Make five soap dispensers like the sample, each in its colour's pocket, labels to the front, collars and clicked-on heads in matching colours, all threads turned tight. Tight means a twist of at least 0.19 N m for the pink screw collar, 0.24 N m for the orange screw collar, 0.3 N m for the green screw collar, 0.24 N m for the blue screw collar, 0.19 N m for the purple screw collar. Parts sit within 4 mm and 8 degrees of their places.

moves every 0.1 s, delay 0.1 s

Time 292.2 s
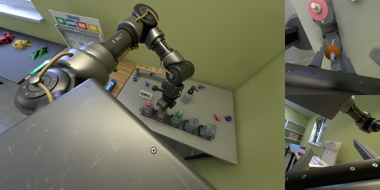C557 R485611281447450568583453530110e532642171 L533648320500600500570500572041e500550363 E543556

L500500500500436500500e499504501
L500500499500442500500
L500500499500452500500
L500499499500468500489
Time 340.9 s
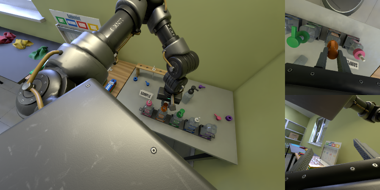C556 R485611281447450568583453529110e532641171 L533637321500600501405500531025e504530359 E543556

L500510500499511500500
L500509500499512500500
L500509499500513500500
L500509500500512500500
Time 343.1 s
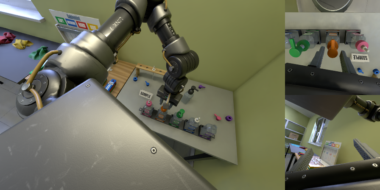C557 R485611281447450568583453530110e532641171 L533635320500600500418500557042e503528358 E543556

L493464513500486500500e475468501
L488472521500476500500
L482485531500464500500
L477497540500455500500
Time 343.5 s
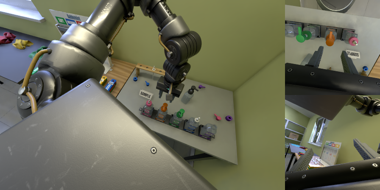C557 R485611281447450568583453530110e532641171 L530622325500600500410500543054e494516359 E543556

L473509548500448500500e450520524
L472517551500444500500e449528524
L471522552500442500500e450532521
L471523552500440501500e450535518
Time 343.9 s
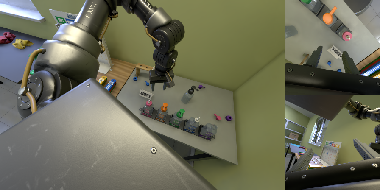C557 R485610281447450568583453530110e532641171 L521623341500600500402500481054e476521367 E543556

L471522551501441501500
L471522551501441500500
L471522552501442500500
L471523552500442500500
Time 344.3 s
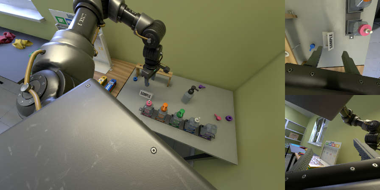C557 R485611281447450568583453530110e532641171 L510632360500600500444500417054e459533372 E543556

L471523552500441500500
L471523552501441500500e477517500
L472523551501442500500
L472524551501442500500
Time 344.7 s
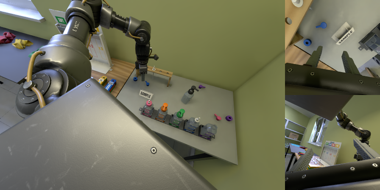C557 R485610281447450568583453530110e532641171 L499640380500600499517499401054e447541373 E543556

L474527548501446500500
L476533543501452500500
L481540535500461500500
L486544526500470500500
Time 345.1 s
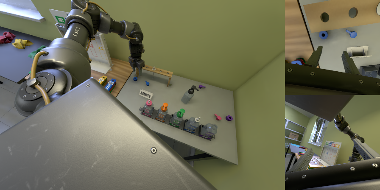C557 R485610281447450568583453530110e532641171 L489650398500600500577500437054e444549373 E543556

L493539516501482500500
L498531507501491500500
L501517502
hold
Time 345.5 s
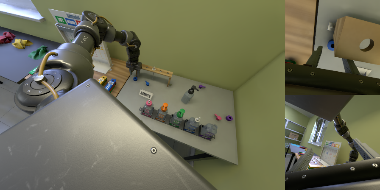C557 R485610281447450569583453530110e531641171 L484665406500600499593500462054e447559373 E543556

L501501500
L500500499
hold
L500506500
L500517500
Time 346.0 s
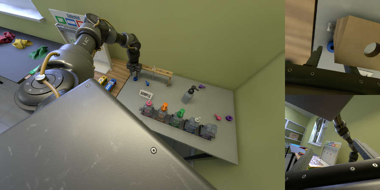C557 R485610281447450568583453530110e532641171 L485667406500600500593500462054e448561373 E543556

L500525499
L501524499
L501517500500500500476
hold
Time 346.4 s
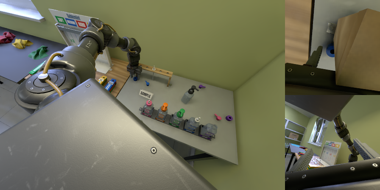C557 R485610281447450568583453530110e531641171 L485674405500600500593500462054e450565372 E543556

hold
hold
hold
hold
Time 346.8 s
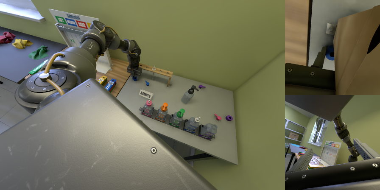C557 R485610281447450568583453530110e532641171 L485676406500600500593500462034e451567372 E543556

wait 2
L500490499
L500477499e493481502
L500455500
L500439500
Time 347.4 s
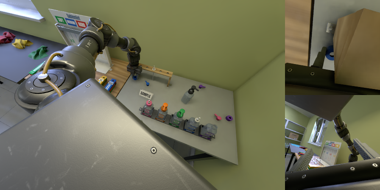C557 R485610281447450568583453530110e532641171 L485669405500600500593500462034e449561373 E543556

L501430499
L502429498500498501500
L505439493500495501500
L511450487500492501500
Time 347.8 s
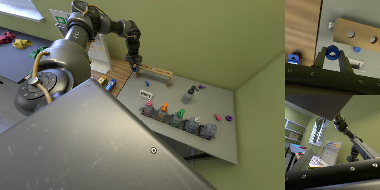C557 R485610281447450568583453530110e532641171 L485646405500600500593500463034e443550373 E543556

L519461478499487500500
L527468470499481500500e507484500
L535475461499475500500e515485501
L541481454500471501500e524481501
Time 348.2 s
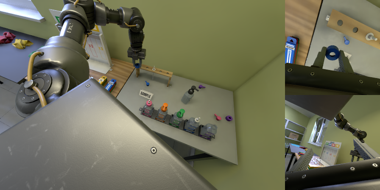C557 R485611281447450568583453530110e532642171 L493632396500600500598500482034e441543372 E543556

L545487449500468500500e531486501
L548491446500466500500e539485500
L549492445499465500500e543488500
L548493445499465500500e548491498
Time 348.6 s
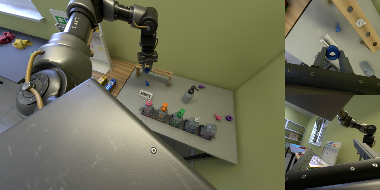C557 R485610281447450568583453529110e532641171 L510627377500600501597500523034e452536372 E543556

L549492445499464499500e552488494
L548493445500464500500e555488491
L549492445500464500500e559489487
L548493445499465500500e559496484
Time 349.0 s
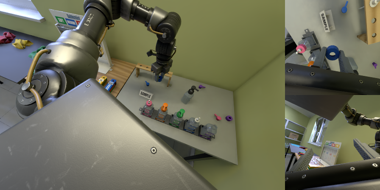C557 R485611281447450568583453530110e532641171 L528624357500600501577500564034e471532370 E543556

L548493445499465500500e558489479
L548492445499465499500e560488473
L549492445500464500500e560490469
L548493445500464500500
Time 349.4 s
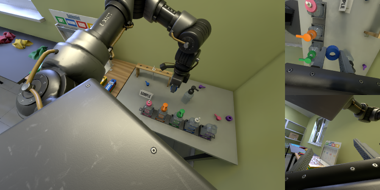C557 R485611281447450568583453529110e532641171 L546621336500600500541500591034e494528363 E543556

L548494445500465500500e555500464
L547495447500466499500e552493458
L543501451500468499500e547498459
L539508455500471499500e542509462
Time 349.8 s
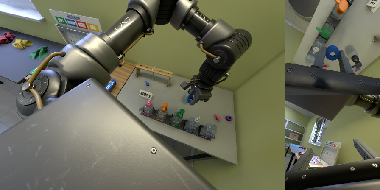C557 R485611281447450568583453529110e531641171 L564619316500600500498500600034e515527349 E543556

L531520464499477500500e534522471
L523527474500483500500
L513531485500490500500
L507527493500495499500
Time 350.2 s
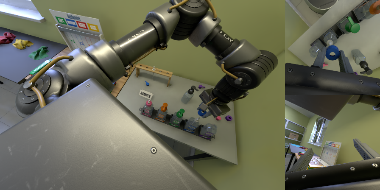C557 R485611281447450568583453529110e531641171 L575627303499600500469500595034e529532337 E543556

L502517498
hold
hold
hold
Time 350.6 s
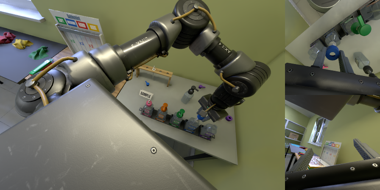C557 R485611281447450568583453530110e532641171 L576633302500600500467500594034e532538335 E543556

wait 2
L500508500
L500516500
L500524500
L501525501
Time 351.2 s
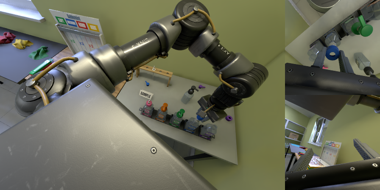C557 R485611281447450568583453530110e532641171 L576635302500600500467500594034e532540335 E543556

L500522500
L500515500
hold
L499503500
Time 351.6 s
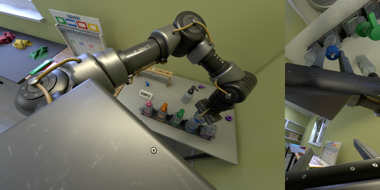C557 R485611281447450568583453530110e532641171 L576644302500600500467500594034e533547335 E543556

hold
L499502500
L500503500
L500504500
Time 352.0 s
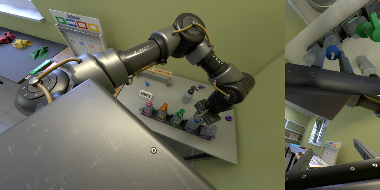C557 R485611281447450568583453530110e532641171 L576644302500600500467500594034e533547335 E543556

hold
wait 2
L500502500
L500499500e500497499
L500499501e500496499
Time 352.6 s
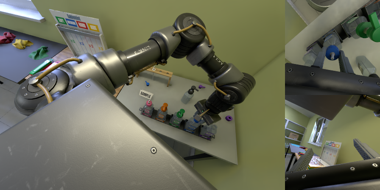C557 R485611281447450568583453529110e532641171 L576644302500600500467500594034e533547335 E543556

hold
L500500501
L500501500
L500503500
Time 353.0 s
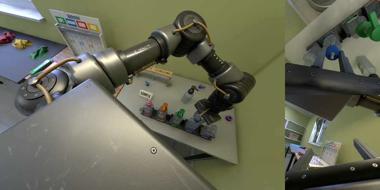C557 R485610281447450568583453530110e532641171 L576644303500600500467500594034e533546335 E543556

L500504500
hold
hold
hold
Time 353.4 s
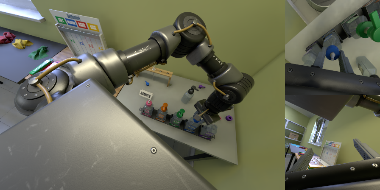C557 R485610281447450568583453530110e532641171 L576645303500600500467500594034e533547335 E543556

L500501500500518500500
L500501500500537500500
L500501500500553500500e504485493
L500501500500558500500
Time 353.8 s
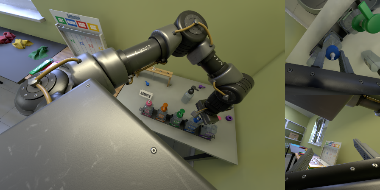C557 R485610281447450568583453530110e532641171 L576645303500600500495500600034e533546334 E543556

L500501500500562500500
L500501500500563500500
L500501500500563500500e503493494
L500501500500563500500e501498498
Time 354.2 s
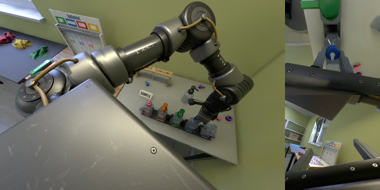C557 R485611281447450568583453530110e532641171 L576645303500600500568500573034e535540331 E543556

L500501500500564500500e500500500
L500501500500563500500e501502499
L500501501501563500500
L500501501500563500500e500500500
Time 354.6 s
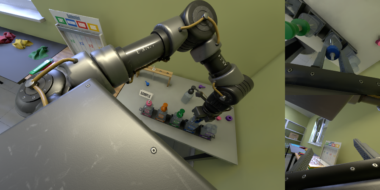C557 R485611281447450568583453530110e532641171 L576646302500600500600500501034e535539331 E543556

L500501501500563500500e500500500
L500501501500563500500e499503502
L500501501500563500500e500500500
L500501500500563500500e500500500
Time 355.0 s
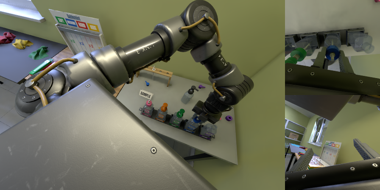C557 R485610281447450568583453530110e532641171 L576646302500600500569500427034e535539330 E543556

L500501500500563500500e501502499
L500501500500562500500e500500500
L500501501500562500500e499501502
L500501501500563500500e500500500
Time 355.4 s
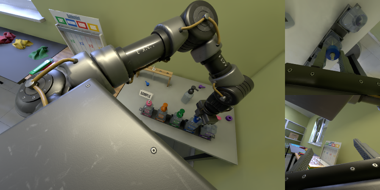C557 R485610281447450568583453530110e532641171 L576646302500600500495500400034e535539330 E543556

L500501501500563500500e500500500
L500501500500563500500e499502502
L500501500500564500500
L500501500500563500500e500500500
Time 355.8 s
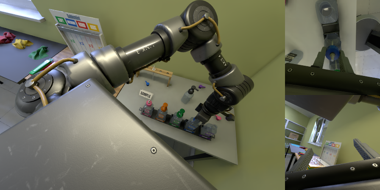C557 R485610281447450568583453529110e532641171 L576646303500600500423500436034e535539330 E543556

L500501501500563500500e499502502
L500501500500562500500
L500501501500559500500e502495496
L500501500500552500500
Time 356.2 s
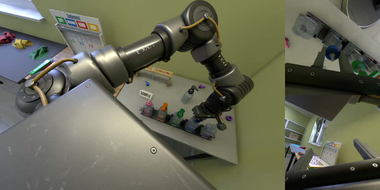C557 R485610281447450568583453530110e532641171 L576646302500600500401500511034e535539330 E543556

L500501500500534500500
hold
hold
L500501501500500500500
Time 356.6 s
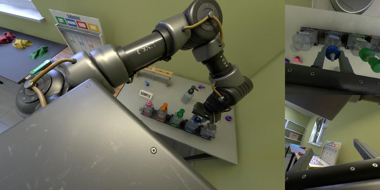C557 R485611281447450568583453529110e532641171 L576646303500600500412500548034e536537329 E543556

hold
hold
L500501500500499500510
L500501500500499500507
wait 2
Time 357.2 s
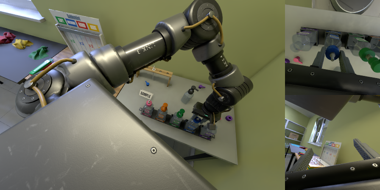C557 R485611281447450568583453530110e532641171 L576646303500600500412500548041e536537329 E543556

L500500500500490500500
L500500500500472500500
L500500500500454500500
L500500500500443500500
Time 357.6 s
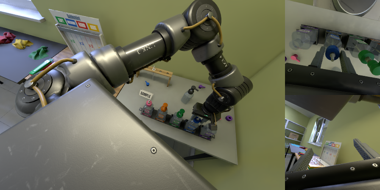C557 R485611281447450568583453529110e532641171 L576646303500600500406500535041e535538329 E543556

L500500500500439500500
L500500500500436500500
L500500500500436500500
L500500500500435500500
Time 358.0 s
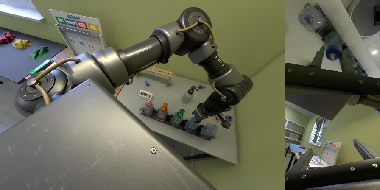C557 R485611281447450568583453530110e532641171 L576646303500600500408500461041e534544333 E543556

L500500500500435500500
L500500500500436500500
L500500500500436500500e499509503
L499500500501436500500e501503500
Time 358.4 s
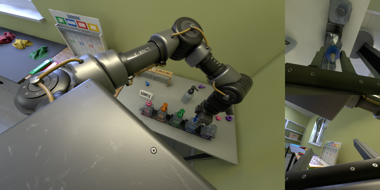C557 R485611281447450568583453530110e532641171 L576646302500600500468500405041e532551335 E543556

L500500500501436501500e501499499
Re500500500 L500500499500435501500e501500499
L500500500500435500500e501500500
Re501493500 L500498500500436500500e499499501
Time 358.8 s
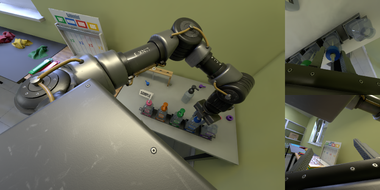C557 R485609281447450568583453530110e531641171 L576645303500600500549500413041e532550336 E543556

Re501500500 L499501500500436500500e500499500
L500500500500436500500e501499500
Re501500500 L500500500500435500500e500498499
L500500500500436500500
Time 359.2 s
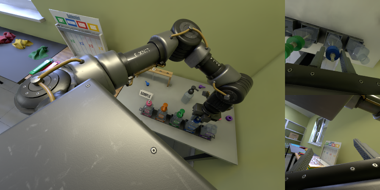C557 R485611281447450568583453530110e532641171 L576646303500600500599500487041e532551335 E543556

Re500501500 L500500500500436500500e500500500
L500500500500436500500
L500500500500436500500e502497499
L500500500500435500500e501500500
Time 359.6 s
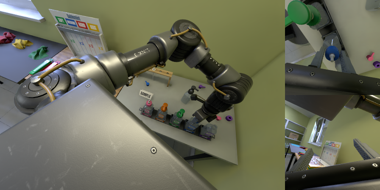C557 R485610281447450568583453530110e532641171 L576646303500600500583500556041e532552336 E543556

L500499500500435500500e502495499
L499500499500435500500
L500499500500443500500e500506501
L500501500500453500500
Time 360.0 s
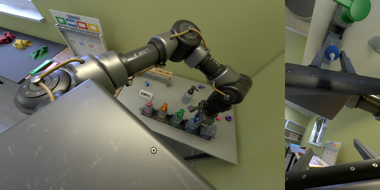C557 R485611281447450568583453529110e532641171 L576646303500600500513500599041e532552336 E543556

L500500501500469500489
hold
hold
L500500499500500500500
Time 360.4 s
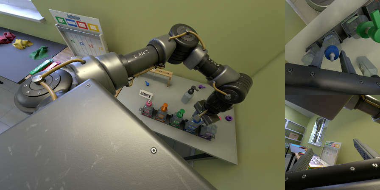C557 R485611281447450568583453530110e532641171 L576646303500600500467500594038e531555336 E543556

hold
hold
L500500500499510500500
L500500500499527500500
L500500500499545500500e503488498
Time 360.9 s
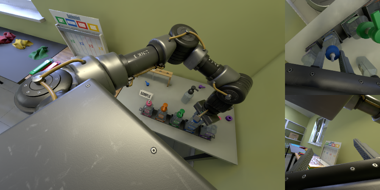C557 R485611281447450568583453530110e532641171 L576646303500600500469500595034e532555336 E543556

Re500501500 L500500499500556500500
L500500499500561500500
L500500499500562500500e504483494
L499500500500563501500
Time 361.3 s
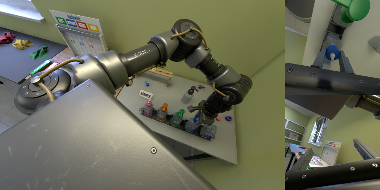C557 R485611281447450568583453530110e532641171 L576646303500600500534499594034e533550335 E543556

L499500500500563501500
L499500500500563501500
L499500500500563501500e504484492
L499500500500563501500
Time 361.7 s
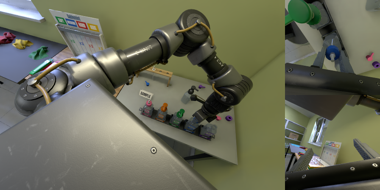C557 R485611281447450568583453530110e532641171 L576647302501600500592499540034e534544333 E543556

L499500501500563501500e503491494
L499500501500562501500e501497498
L499500501500563501500e501498498
L499500501501563500500e501499498
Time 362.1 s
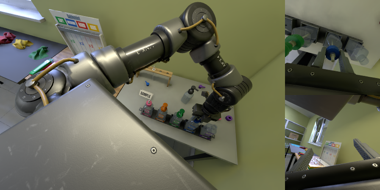C557 R485611281447450568583453529110e532641171 L576647303501600499592499461034e535540331 E543556

L499500501501563500500e501498498
L499500501501563500500e501502499
L500500501501563500500e501502499
L500500501501563500500e502501497
